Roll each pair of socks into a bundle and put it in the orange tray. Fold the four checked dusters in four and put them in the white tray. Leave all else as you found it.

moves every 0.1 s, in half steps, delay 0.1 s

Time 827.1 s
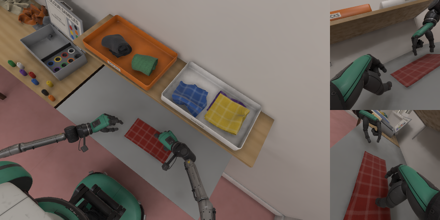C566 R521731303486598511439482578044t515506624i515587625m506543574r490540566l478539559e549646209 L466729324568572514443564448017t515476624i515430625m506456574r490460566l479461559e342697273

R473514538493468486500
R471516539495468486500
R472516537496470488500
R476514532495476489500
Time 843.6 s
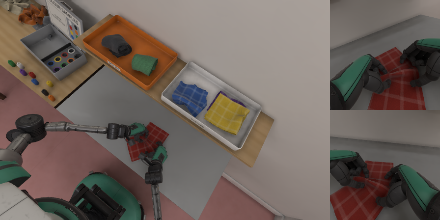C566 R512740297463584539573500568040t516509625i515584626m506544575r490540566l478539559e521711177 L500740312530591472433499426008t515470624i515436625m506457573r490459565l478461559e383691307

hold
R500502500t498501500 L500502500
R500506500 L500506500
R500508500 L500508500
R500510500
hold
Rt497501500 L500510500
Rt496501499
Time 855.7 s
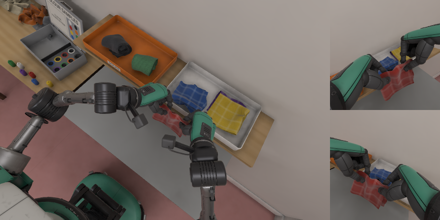C566 R533631298478590537546476586000t519535624i517549625m506545563r490543556l478542551e548662210 L518631308542590490433524430000t516461624i516443626m506455563r490457556l478458551e418649315

hold
hold
hold
hold
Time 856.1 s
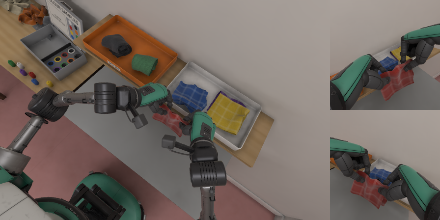C566 R533631298478590537546476586000t519535624i517549625m506545563r490543556l478542551e548662210 L518631308542590490433524430000t516461624i516443626m506455563r490457556l478458551e418649315

hold
hold
hold
R509500513 L509502513
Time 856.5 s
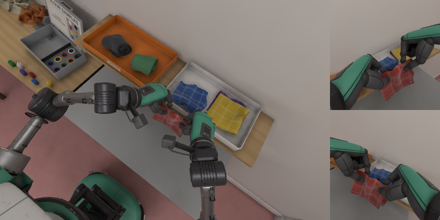C566 R533631298478590537546476586000t519535624i517549625m506545563r490543556l478542551e548662210 L518631308542590490433524430000t516461624i516443626m506455563r490457556l478458551e418649315

R519504528 L519506528
R530506540 L528510541
R536506548 L536510548502502499500
R536508553 L538510551t500486495i503516494
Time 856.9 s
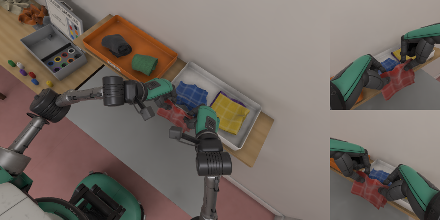C566 R538632304477590537546476586000t519535624i517549625m506545563r490543556l478542551e547661212 L523632315542590490432524430000t516461624i516443626m506455563r490457556l478458551e420649315

R538510551 L536510553t500484494i503518493e517490493
R537512550 L535514551t501481492i504521491
R535514551502500499500 L535516551t501478491i504523490
R535516551 L537518550t501476489i505526488
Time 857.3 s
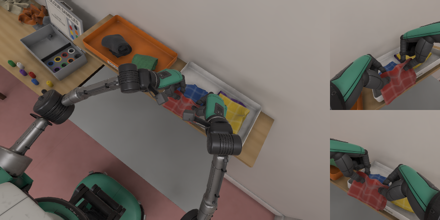C566 R546635316477590537546476586000t519535624i517549625m506545563r490543556l478542551e545659218 L531635326542590490432524431000t517461624i516443626m506455563r490457556l478458551e424647313

R535518551 L537518550t502473488i506528486
R537520550500500500500 L535520551500498500500
R535522551498500501500 L535522551498498501500
R534522549 L536524548
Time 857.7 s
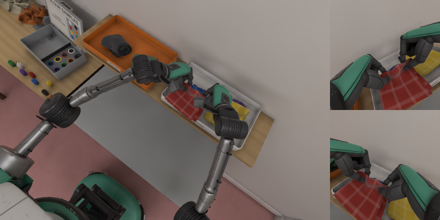C566 R554639327477590536545477586000t519535624i517549625m506545563r490543556l478542551e541656224 L539639337542590489432523430000t517461624i516443626m506455563r490457556l478458551e430646309

R535522547 L535524547500500500500
R529520538 L530522540
R521516530 L522518528
R511510516 L511508516
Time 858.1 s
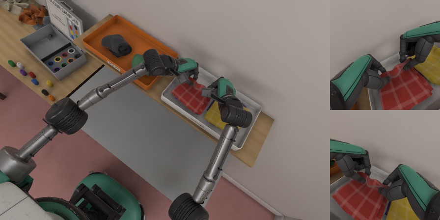C566 R561644336476590536545478586000t519535624i517549625m506545563r490543556l478542551e537651230 L546645347541591489432522430000t517461624i516443626m506455563r490457556l478458551e438641303

Lt501476489i505526488
Lt500485494i503518493
Lt500488496i503514495
hold
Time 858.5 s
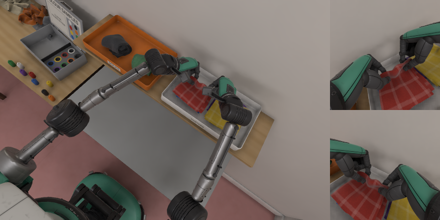C566 R562645337477590536545477586000t519535624i517549625m506545563r490543556l478542551e536650231 L547645348541590489432523430000t517461624i516443626m506455563r490457556l478458551e440640300

hold
hold
R494482492 L494484492e490492507
R490464485499500498500 L489466484
R482450478499502498500 L483450475
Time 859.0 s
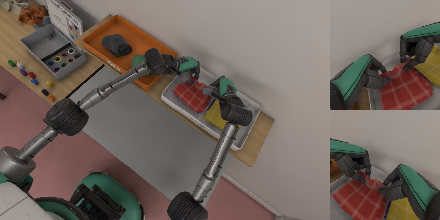C566 R561643336477590536546477586000t519535624i517549625m506545563r490543556l478542551e536650231 L547643347541590489432523430000t517461624i517443626m506455563r490457556l478458551e440639301

R478446472 L478444472
R476442465 L474440467502500499500t499486495i501516494
R474444462502500499500 L475444464t500483493i502519492
R473448461e515490483 L473448461t500481492i503522491
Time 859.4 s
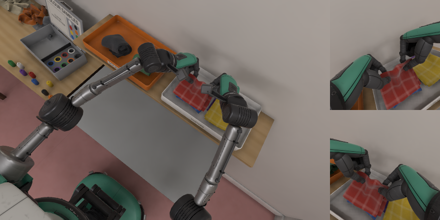C566 R557631330478591536546477586000t519535624i517549625m506545563r490543556l478542551e537647229 L542631341542590490433524430000t517461624i516443626m506455563r490457556l478458551e436637304

R472450459e514488481 L470450460500500500500t501478490i504524489
R469458456 L469458456t500481492i503522491
R467466452501498502500 L465466453t501478491i504524489
R464482447 L462480449500500500500t501476489i503527487e468504520
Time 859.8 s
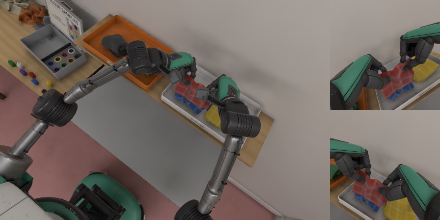C566 R550621321478590537546476585000t519535624i517549625m506545563r490543556l478542551e540645225 L535622332542590491433524430000t518461624i519443626m506455563r490457556l478458551e431635307

R461490444 L461490444t501473487i503529485
R460498445 L458498444
R460502445 L458502444
R461510444 L460512445
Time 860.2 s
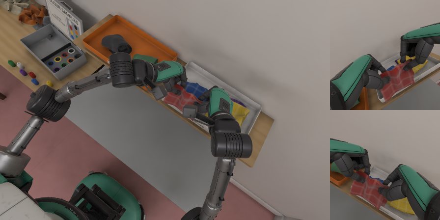C566 R541620309478590538546476585000t519535624i517549625m506545563r490543556l478542551e544649220 L526620320543590491433525430000t517461624i516443626m506455563r490457556l478458551e424637311

R462520446 L464518447
R467530452 L467530452
R473538461 L473538461
R482540474 L480542475e478524510
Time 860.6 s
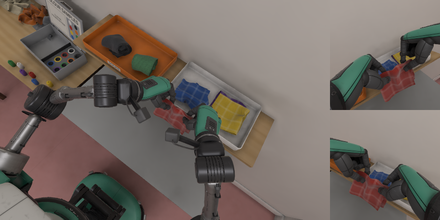C566 R533625298478590538546475585000t519535624i517549625m506545563r490543556l478542551e547656214 L519625309543590491433525430000t517461624i516443626m506455563r490457556l478458551e419642315

R490536485 L488536486t501476490i505526488e481518508
R495522493 L495522493t501479491i505523490
Lt500487495i503516494l500500499
Lt500488496i503515495
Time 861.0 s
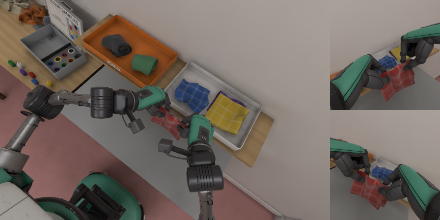C566 R531631296478590537546476586000t519535624i517549625m506545563r490543556l478542551e548662210 L517631306543590491433524430000t517461624i516443626m506455563r490457556l478458551e415647316

hold
hold
Lt500486495l501500501
R500500500
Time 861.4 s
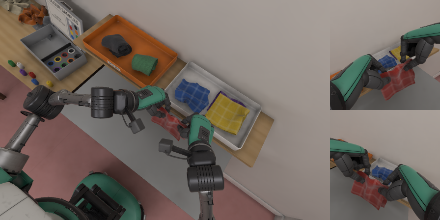C566 R531631295478590537546476586000t519535624i517549625m506545563r490543556l478542551e548662210 L517631306542590490433524430000t517462624i517443626m506455563r490457556l478458550e415647316

hold
hold
hold
hold
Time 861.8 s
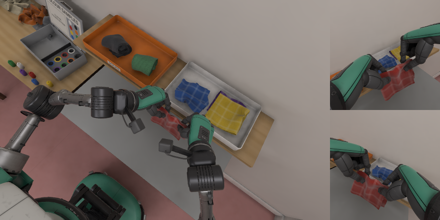C566 R531631296478590537546476586000t519535624i517549625m506545563r490543556l478542551e548662210 L517631306542590490433524430000t517462624i517443626m506455563r490457556l478458551e415646316

hold
hold
B500498500
B500490500
B500477500
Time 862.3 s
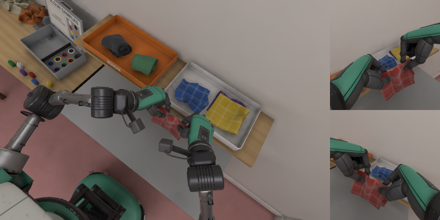C566 R531631295478590537546476586000t519535624i517549625m506545563r490543556l478542551e548662210 L517631306543590490433524430000t517462624i517443626m506455563r490457556l478458551e416646316

L508498494 B500464500
B500454500
B500450500
B500450501
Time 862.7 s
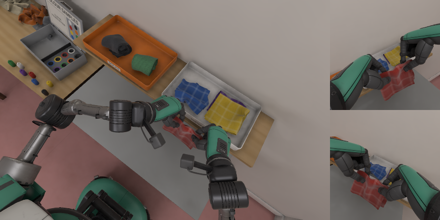C566 R542631288478590537546476586000t519535624i517549625m506545563r490543556l478542551e559662202 L528631298543590490433524430000t517462624i517443626m506455563r490457556l478458551e427646308

B500455501
B500464501
B500475500
B500488500
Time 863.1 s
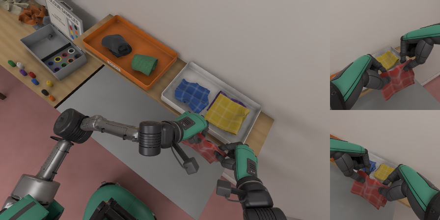C566 R560631275477590537546476586000t519535624i517549625m506545563r490543556l478542551e575662190 L545631286542590491433524430000t517462624i517443626m506455563r490457556l478458551e443646296

hold
hold
hold
L501500497
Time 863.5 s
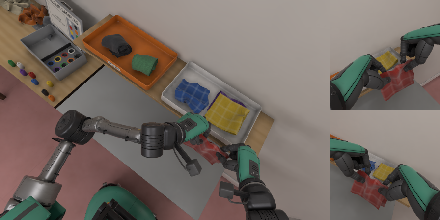C566 R560631275478590537545476586000t519535624i517549625m506545563r490543556l478542551e578662189 L546631285543590490433524430000t517462624i517443626m506455563r490457556l478458551e445646295

hold
hold
hold
hold
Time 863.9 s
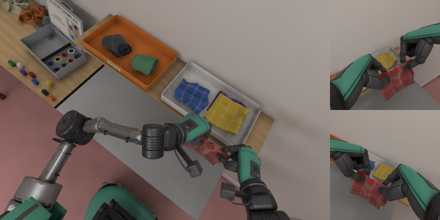C566 R561631274478590537546476586000t519535624i517549625m506545563r490543556l478542551e578662189 L547631284542590490433524430000t517462624i517443626m506455563r490457556l478458551e445646295

hold
hold
hold
hold
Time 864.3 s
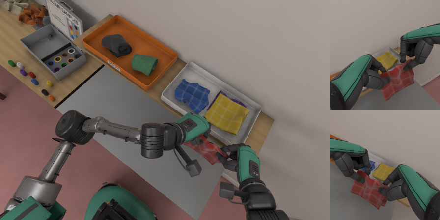C566 R561631274478590537546476586000t519535624i517549625m506545563r490543556l478542551e578662189 L546631285542590490433524430000t517462624i517443626m506455563r490457556l478458551e445646295

R511500512 L511502512
R523502526 L523502526
R534504539 L534504539
R542506547 L542506547
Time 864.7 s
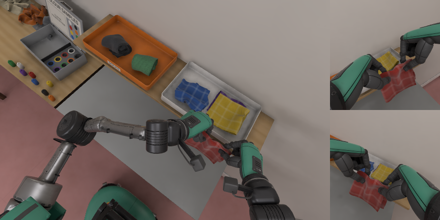C566 R564631278477590537546476586000t519535624i517549625m506545563r490543556l478542551e577662190 L550631288542590490433524430000t517462624i517443626m506455563r490457556l478458551e446646294

R544508550 L544508550t500485495i502517494
R541508549 L544508550t500482493i502519492
R541508549 L541508549t500479491i503522490
R541510549 L541512549t501476490i505525489
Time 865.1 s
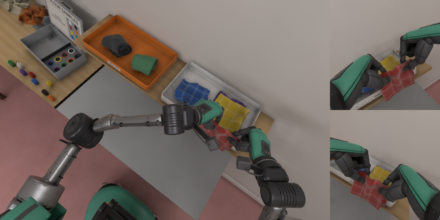C566 R574633289477590536545477586000t519535624i517549625m506545563r490543556l478542551e576660194 L559633299542590490433524430000t517462625i516444626m506455563r490457556l478458551e452646292

R540512550 L541514549t501474488i505527487
R540516550 L541516552t502471487i506529485
R538516552 L538516552499500498500
R537518550500500500500 L538520552498500501500
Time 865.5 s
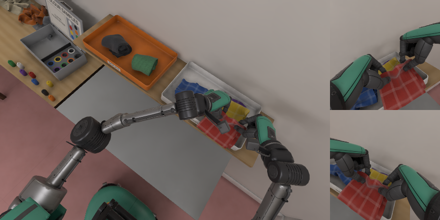C566 R582636298477590536545477586000t519535624i517549625m506545563r490543556l478542551e573657199 L567636309542590490433524430000t517461624i516444626m506455563r490457556l478458551e458644288

R536522548 L537524550
R533526548500502500500 L535526547500500500500
R528524541500502500500 L529524538
R520520530 L522520529e523478477
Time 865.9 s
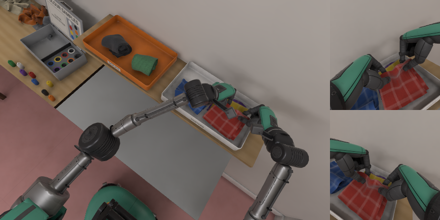C566 R591642310476590536546478586000t519535624i517549625m506545563r490543556l478542551e569653206 L576642321541591488432522430000t517461624i516444626m506455563r490457556l478458551e467641282

R510510515 L511510516
hold
Lt501474489i505526488
Lt500483493i503519492
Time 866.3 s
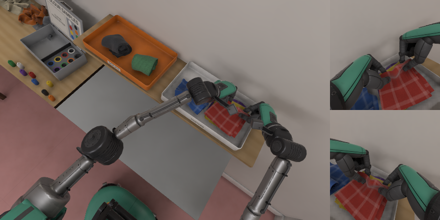C566 R593644313477590536546478586000t519535624i517549625m506545563r490543556l478542551e567651208 L578644324541590489432522430000t517461624i516444626m506455563r490457556l478458551e470638279

Lt500486495i503515494
hold
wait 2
R502500503502500499500 L502500503
R506502508503500498500t498522491i504480490m500500502r500499502l501499501 L506502508501500497500t499492497i501510496m500500502r500501501l500501501
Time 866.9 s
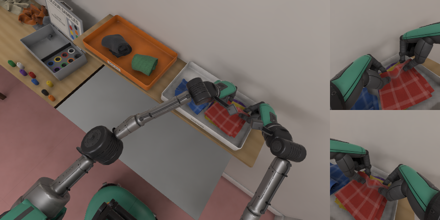C566 R593644313477590536546477586000t519535624i517549625m506545563r490543556l478542551e567651208 L578644324541590489432523430000t517462625i517443626m506455563r490457556l478458551e470638279

R507500510503500498500t496504497i500501498m500500506r500497504l501499504 L508502509502500496500t498504499i499497499m500503504r500502505l501503503
R508500512504500499500t496491500i498520501m500499510r500499506l500499505 L508502512505500497500t498514500i498488499m500501509r500501506l501502507
R508498512504500499500t496487500i498521500m500499508r500499508l500499504 L508498512505500497500t498515500i498486500m500501505r500502508l500501505e506486491
R508496512505500497500t497487501i498519500m500499505 L508496512504500495500t499512500m500500503r500501505l500500503
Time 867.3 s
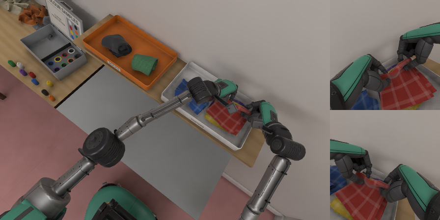C566 R595644316478590539546475585005t516532624i516560625m506544571r490541561l478540555e566650209 L580645326543590491433526431008t515470624i516436625m507457569r490459561l479461556e472637277

R507494510507500495500t499494501i499507500m500500502r500499503l500500502 L508492512504500495500t500505500i500496500m500500502r500501503l500500502
R508494512507500495500i500501500r500500501l500500502 L508494512505500494500
R510492510509500496500t500501500 L510492510509500492500m500500502r500500501l500500502
R507488510513500494500 L506490513509498492500m500500502
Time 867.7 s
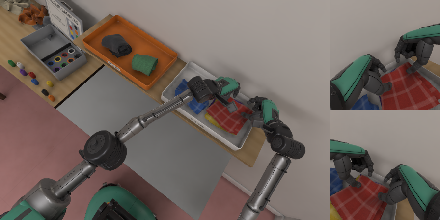C566 R596643318480589542545470584020t515522625i515572625m506543574r490540566l478540558e565649210 L582643328546588493433530432019t515477624i515429625m507457572r490460565l478461558e474635274

R503480505509500496500i500499500l501500501 L503478505507498493500m500500502e493490507
R499464498505500497500 L499464498505500497500l501500500e492478498
R486448490503500498500l500499501 L485450493503500498500e481480511
R474444484l500499501 L470442489e466484528
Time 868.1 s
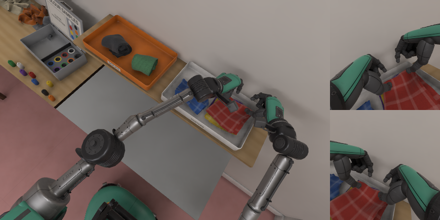C566 R597638319483586548544463582019t515524624i515571625m506543574r490540566l479540559e565649210 L583638330551586499436537433019t515478624i515429625m507457574r490460566l479461559e472633275

R451440482498500501500 L445440487497500502500
R429460481492500503500 L421458484495500506500
R413472487489500505500 L405472493493500507500t500499500
R407488496487500506500e492496506 L398488500490502510500
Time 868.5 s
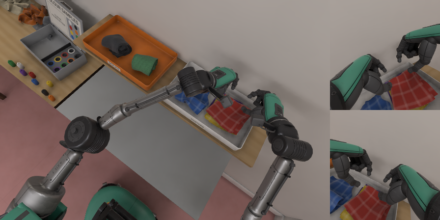C566 R588628316482587546544465583018t515524624i515571625m506543574r490540566l478539560e566646210 L572628327550587498435535432019t515478624i515429625m507457574r490460566l479461559e460631284

R406504509487500506500 L400504513488502511500
R410514521487500506500 L405512524488502511500
R417522531489498505500 L413522533490500510500
R426524534492498506500 L425524535491500508500e448514516
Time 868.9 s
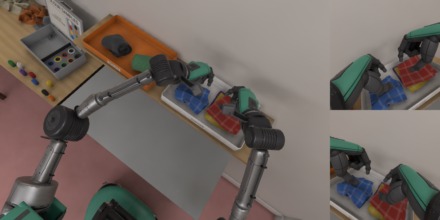C566 R568628317478590538546475585018t515524624i515571625m506544574r490540566l478539560e562646213 L551628330544590491433526430018t515477624i515429625m507457574r490460566l479461559e443633293

R441522531492500506500 L441522531493502507500e461506510
R458518524492500506500 L457518525495502506500
R476508511 L477510513496500505500
L492504503
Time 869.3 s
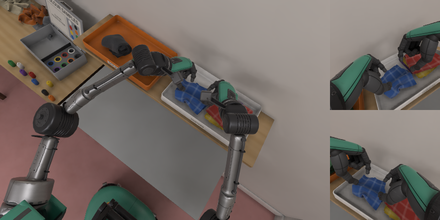C566 R554633324474591532546482587018t515524624i515571625m506544574r490540566l478539560e555644219 L537633336539591486432519429018t515477624i515429625m507457574r490460566l479461559e434635296

hold
L502498499500500500500
R500500500
hold
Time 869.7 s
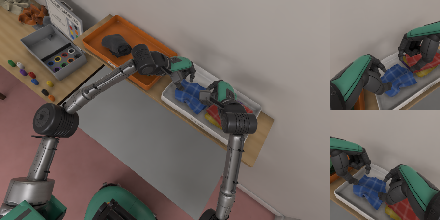C566 R554633324474591532546483587018t515524624i515571625m506543574r490540566l478539560e555644219 L537633337538591485432517429018t515477624i515429625m507457574r490460566l479461559e434636296

R498504501498502501500t500493500i500506500 L497506499498498501500t500506500i500494500
R497514502497504502500t500488500i500511500 L498516497497494502500t500512500i500489500
R495524506495506503500i500510500 L498524497495492503500
R495528506493506505500 L498524497493492505500i500494500
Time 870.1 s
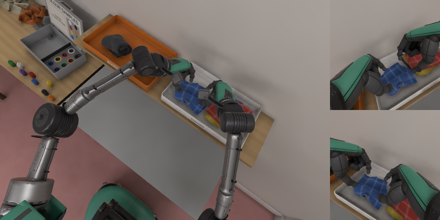C566 R553635325474591531548485586031t515516624i515579625m506544574r490540566l478539560e555645220 L536636337538591485434515427030t515484624i515421625m507457574r490460566l479461559e433636296

R496526505493506505500 L498524497493492505500
R495526503493506505500 L498526497494492502500
R495526503495504503500 L498526497494494502500
R495526503 L496526498497496502500
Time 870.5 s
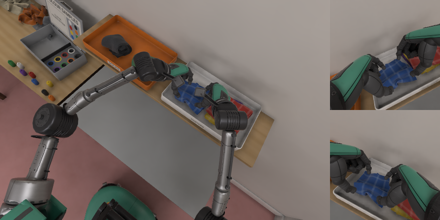C566 R552641326472592528552491585036t515512624i515582625m506544574r490540566l478539560e553647221 L536641336536592483438510422036t515489624i515418625m507457574r490460566l479461559e432638297

R497528502 L498526497
R500530500 L499528498
R500522500 L500522500
L500510500
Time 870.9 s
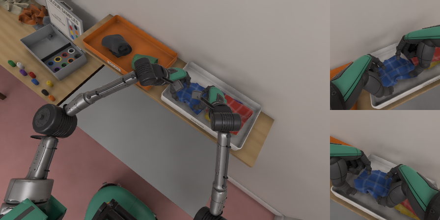C566 R551648326472592527553491585036t515512624i515582625m506544574r490540566l478539560e554651220 L535647336536592482439509422036t515489624i515418625m507457574r490460566l479461559e431641298

hold
hold
R499498498
R499502498498500501500 L500502500498500501500
R502506499497502502500 L503506501497500502500
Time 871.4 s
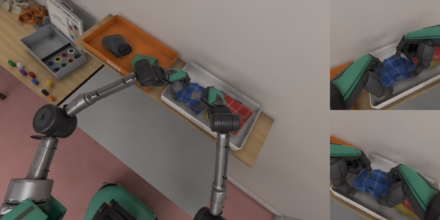C566 R551648326471592527553491585036t515512624i515582625m506544574r490540566l478539560e554652220 L535648336536592482438509422036t515489624i515418625m507457574r490460566l479461559e430642298

R502508499496502505500 L503510501495500503500
R500510500 L503512501
R500512500498500501500 L500510500
R500512500 L500510500
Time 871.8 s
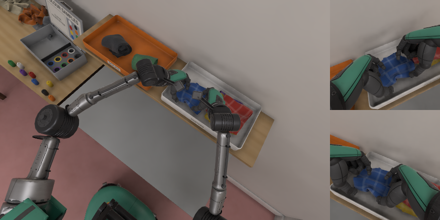C566 R552650326469592526554494584036t515512624i515582625m506544574r490540566l478539560e554652220 L536650336534592480438506421036t515489624i515418625m507457574r490460566l479461559e432642298

R499510498 L499510498
R499510498 L499510498
R500510500 L500510500
R500510500 L500508500
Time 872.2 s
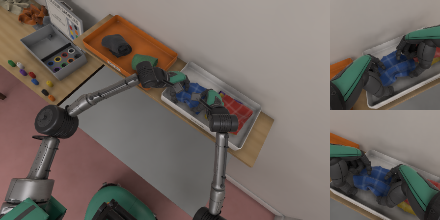C566 R551653326469592525554495584036t515512624i515582625m506544574r490540566l478539560e554654220 L536653336534592480438506421036t515489624i515418625m507457574r490460566l479461559e431643298

L500504500
hold
L499500498
hold
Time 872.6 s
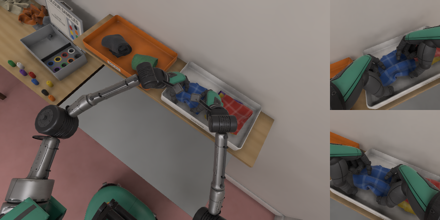C566 R551654326469592525554495584036t515512624i515582625m506544574r490540566l478539560e554655220 L536654336534592480438506421036t515489624i515418625m507457574r490460566l479461559e431644298

hold
Rt500505500i500497500 Lt500496500i500503500
Rt500507500i500495500 Lt500494500i500505500
Ri500495500 Li500505500
Rt500504500i500495500 Lt500496500i500505500
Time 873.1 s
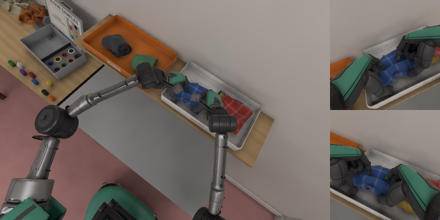C566 R551654326469592525554495584033t515514624i515580625m506544574r490540566l478539560e554655220 L536654336534592480438506421033t515487624i515419625m507457574r490460566l479461559e431644298

Rt500503500i500495500 Lt500496500i500505500
Rt500503500i500495500 Li500505500
Rt500504500i500495500 Lt500496500i500505500
Rt500504500i500495500 Lt500496500i500505500
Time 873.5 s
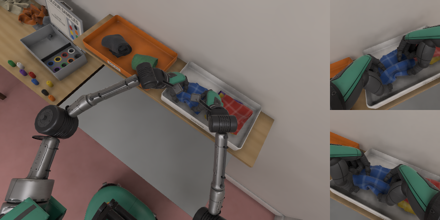C566 R551654326469592525554495584024t515520624i515574625m506544574r490540566l478539560e554655220 L536654336534592480438506421025t515481624i515426625m507457574r490460566l479461559e431644298

Rt500504500i500495500 Lt500496500i500505500
Rt500504500i500495500 Lt500496500i500505500
Rt500504500i500495500 Lt500496500i500505500
Rt500504500i500495500 Lt500495500i500505500
